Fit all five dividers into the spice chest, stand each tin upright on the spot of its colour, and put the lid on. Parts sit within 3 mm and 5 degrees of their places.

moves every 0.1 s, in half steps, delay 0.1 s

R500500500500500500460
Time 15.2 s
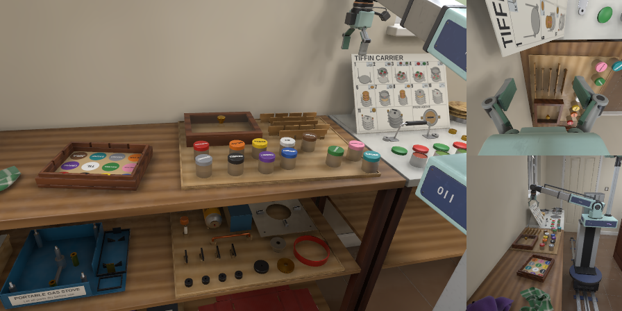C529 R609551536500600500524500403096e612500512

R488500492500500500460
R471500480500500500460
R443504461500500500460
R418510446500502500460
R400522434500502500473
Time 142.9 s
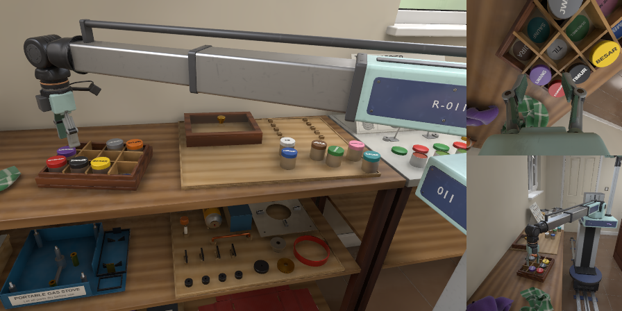C529 R397595442500600500571500429062e420538433

R643486508
R651498509
R657502510
R657502510
R657502509
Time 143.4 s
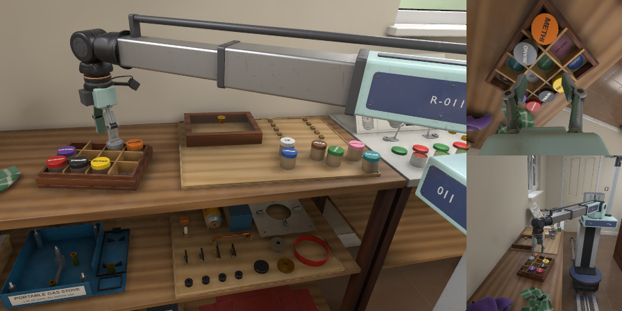C529 R426594443500600500571500429062e449537433

R657504510
R656504508
R657504510
R656502508
R657502510
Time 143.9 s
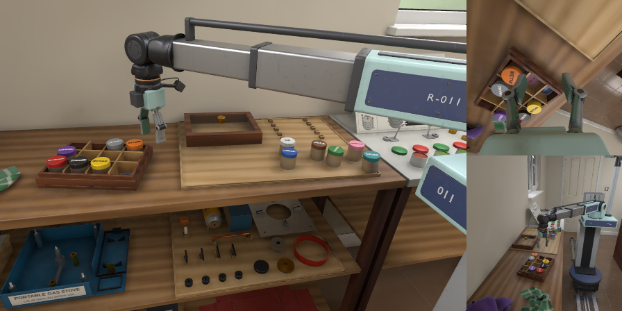C529 R456594445500600500571500429062e478537434

R657502510
R657504510
R657504510
R656504508
R657502509
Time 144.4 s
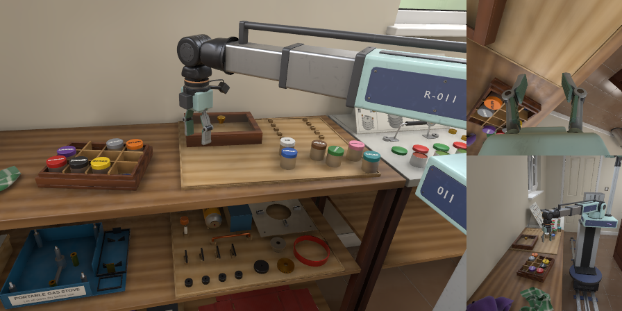C529 R486595447500600500571500429062e507538434

R656502508
R657502510
R657504510
R656504508
R654504509
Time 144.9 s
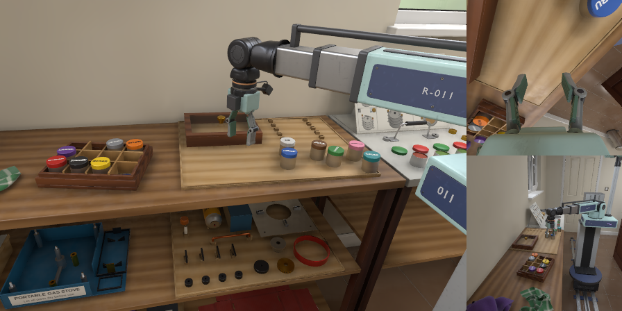C529 R517595449500600500571500429062e536538433

R648508509
R640512508
R619514507
R593514504
R559510503
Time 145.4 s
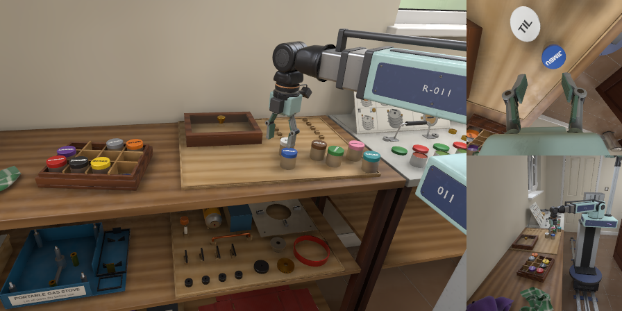C529 R542597451500600500571500429062e559540432

hold
hold
hold
hold
R504518502
R505536506
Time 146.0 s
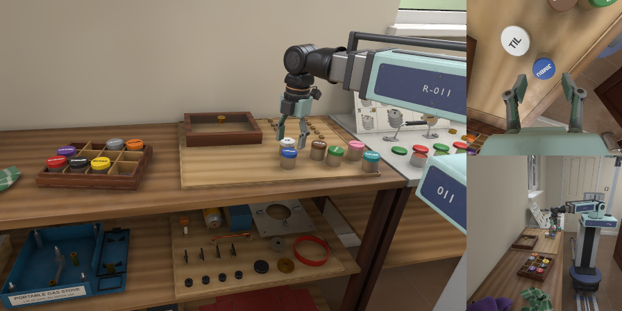C529 R546598451500600500571500429062e562540432

R505550506
R504550505498498501500
R501538502
hold
R500508500500500500500
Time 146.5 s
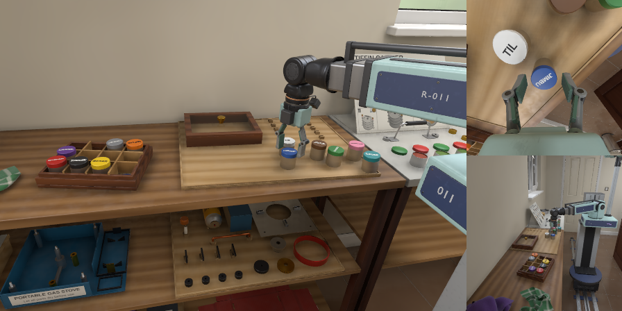C529 R547606452500600500571500430062e563547433

hold
hold
R500500500500500500460
R500500500500500500460
R500500500500500500460
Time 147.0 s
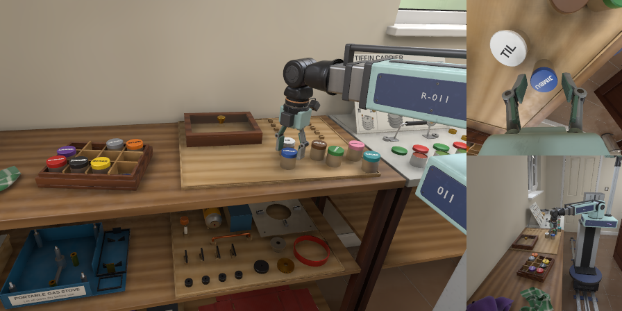C529 R547607452500600500571500430051e563547433

R500500500500500500460
R500500500500500500490
R500500500500500500490
R500500500500500500490
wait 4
R500476500
R500452500
R499424498
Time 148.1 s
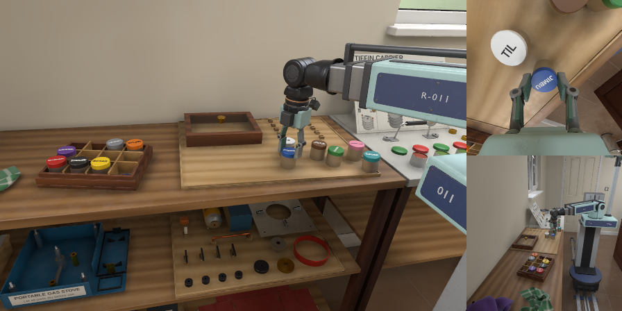C529 R547604452500600500571500430045e563545433

R493410498
R468406492
R439414488
R404438480
R379462474
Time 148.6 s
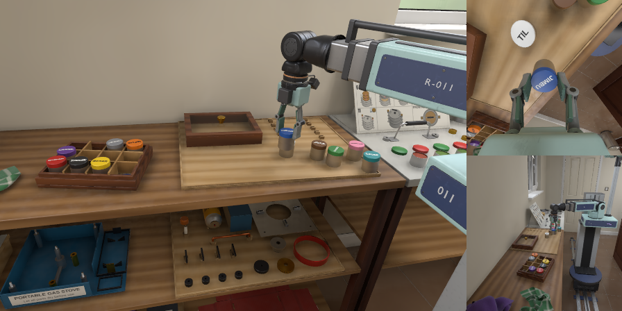C529 R540588450500600500571500430045e556532432

R362484470
R354494469
R350498467
R350500467
R349500465
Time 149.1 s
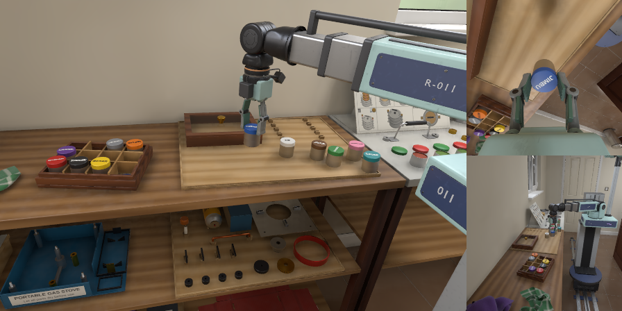C529 R512586445500600500571500430045e532530429

R350500467
R350500467
R350500467
R350500467
R350500467
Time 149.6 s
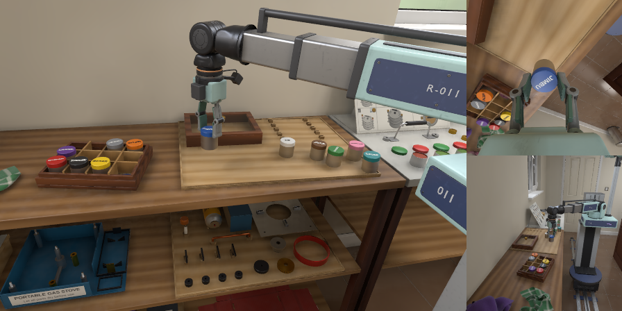C529 R483586438500600500571500430045e505530426

R350500467
R350500467
R353504467
R357508469
R365516470
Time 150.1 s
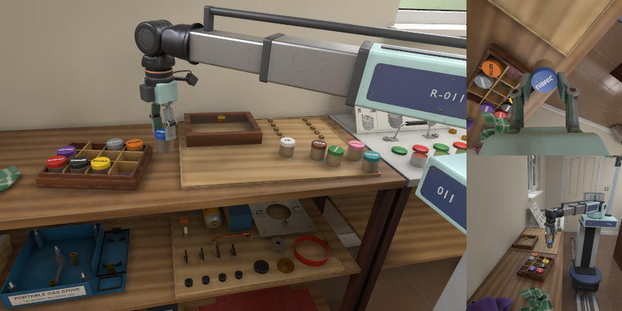C529 R454586432500600500571500430045e477530422

R373520474
R393524476
R415522481
R446516487
hold
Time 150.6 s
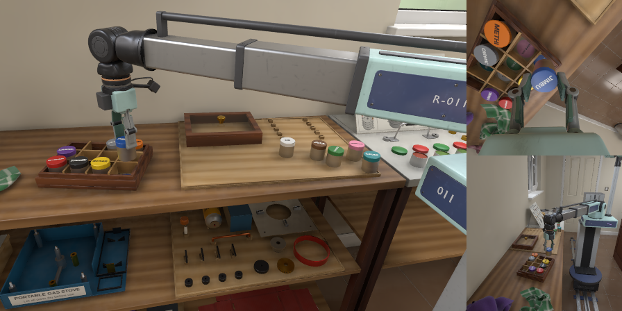C529 R434591427500600500571500430045e458534419

hold
hold
hold
R500520500
R500544500
R500566500
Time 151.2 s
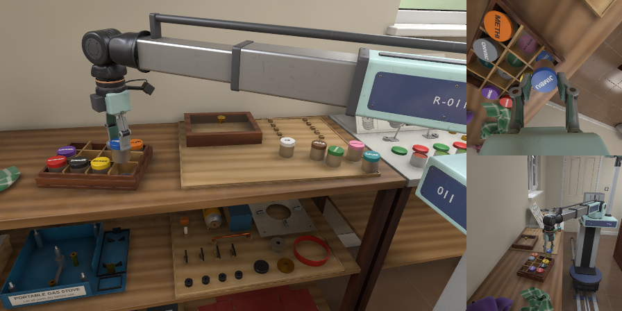C529 R433592427500600500571500430045e457536418

R500576500
R500566500
R500552500
R500532500
hold
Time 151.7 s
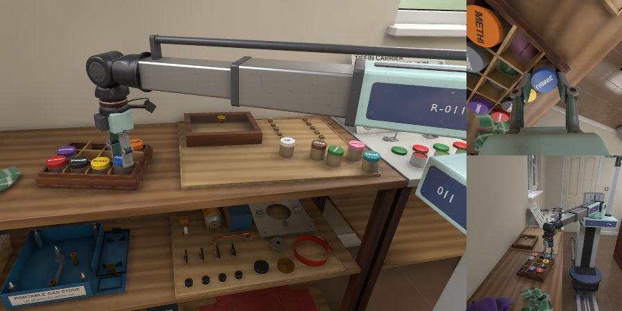C529 R433605427500600500571500430045e457547418

hold
hold
hold
R500500500500500500517
hold
hold
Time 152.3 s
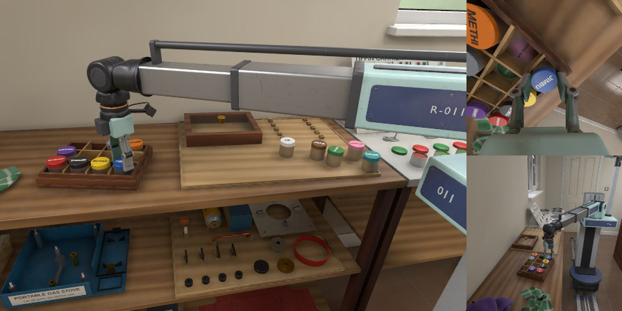C529 R433606427500600500571500430045e457547418

hold
hold
hold
R502478499
R504456502
R522434508
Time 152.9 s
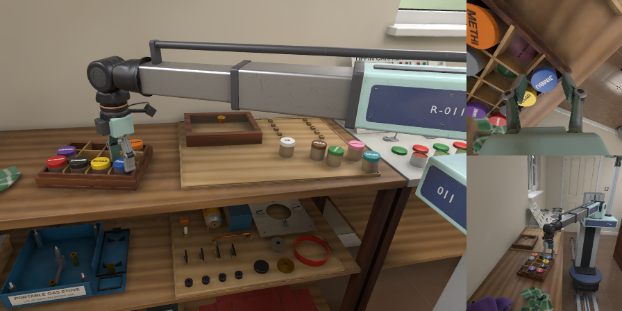C529 R433605427500600500571500430062e457545418

R547428516
R579444528
R605464538
R623484544
R633496547
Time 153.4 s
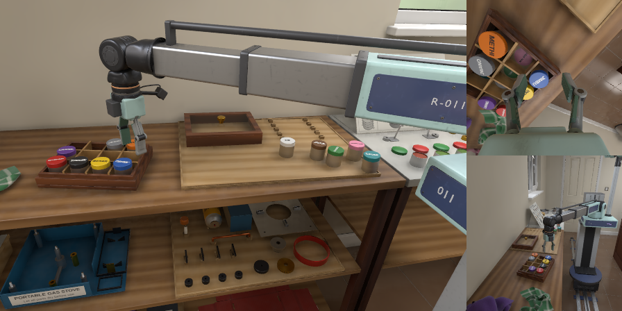C529 R445594432500600500571500430062e471537423

R637502549
R637504549
R637504549
R638504550
R638504550
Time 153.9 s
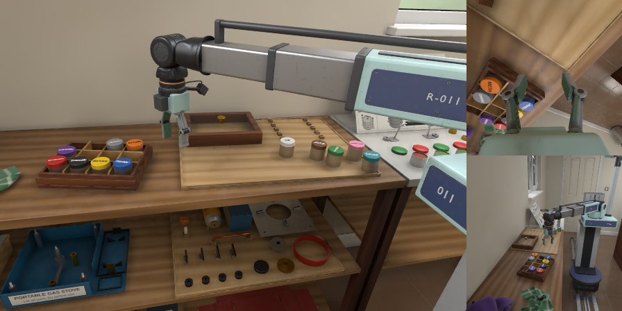C529 R469594440499600500571500430062e491537428

R638504550
R637504549
R637502549
R638502550
R638502550
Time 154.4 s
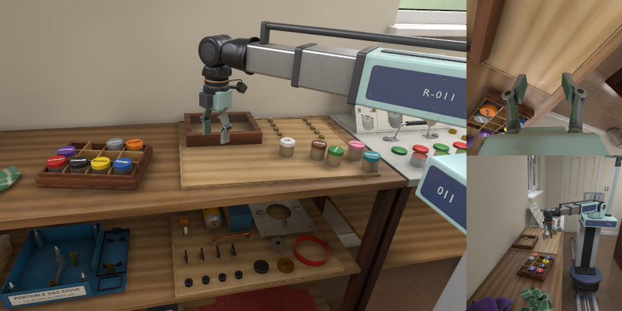C529 R495595450499600499571500430062e516537435

R638504550
R637504549
R637506549
R636506547
R630510547
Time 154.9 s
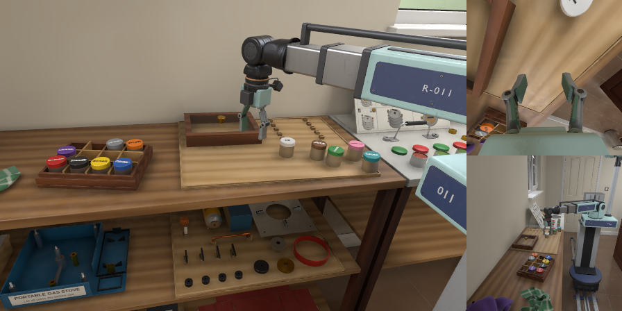C529 R524595460499600499571500430062e544538443

R622512543
R604514537
R582514529
R551510518
R526506510
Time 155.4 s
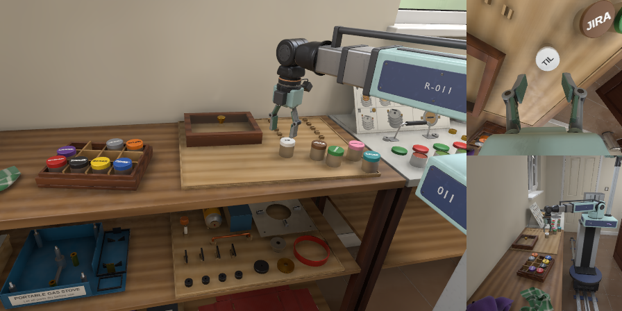C529 R545598468499600499571500430062e561540448

hold
hold
hold
hold
R503518503
R505536506502502499500
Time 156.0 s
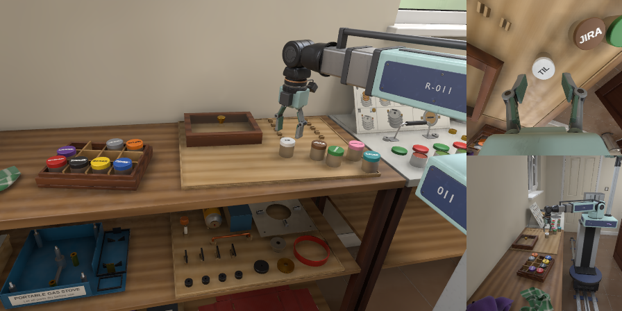C529 R548598469500600500571500430062e562541448

R505548506
R502548506
R503536503
hold
hold
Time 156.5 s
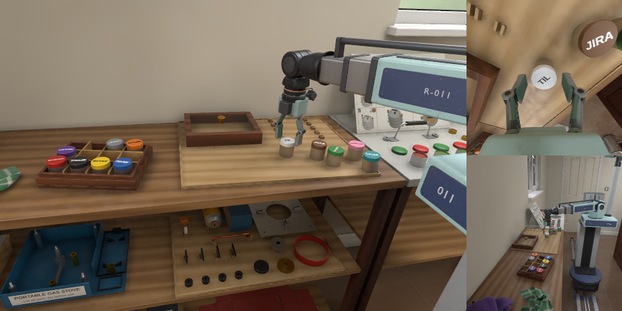C529 R548606470500600500571500429062e562546449

hold
hold
R500500500500500500460
R499500498500500500460
R499500498500500500460
hold
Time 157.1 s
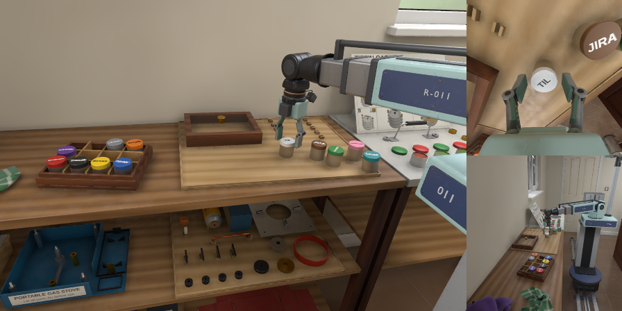C529 R548607470500600500571500429058e562547449

R500500500500500500460
R500500500500500500490
R500500500500500500490
R500500500500500500490
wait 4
R500478500
R500454500
R498426501
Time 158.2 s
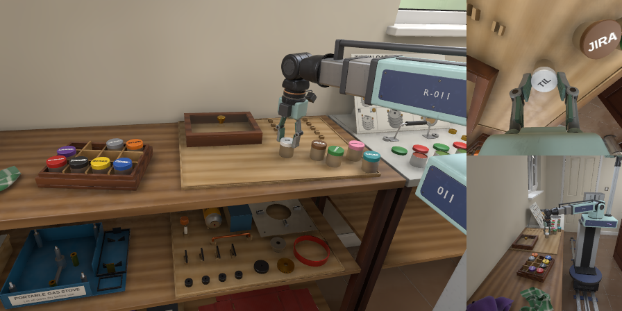C529 R548606470500600500571500429045e562545449

R492410499
R471408495
R444416488
R411438482
R384460478
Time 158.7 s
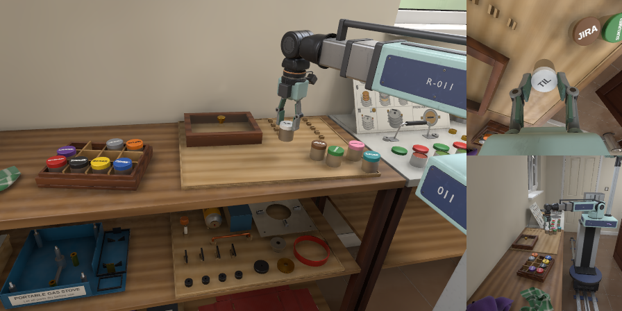C529 R543589469500600501571500429045e556532448

R366480474
R358492474
R355498470
R355500470
R354500469
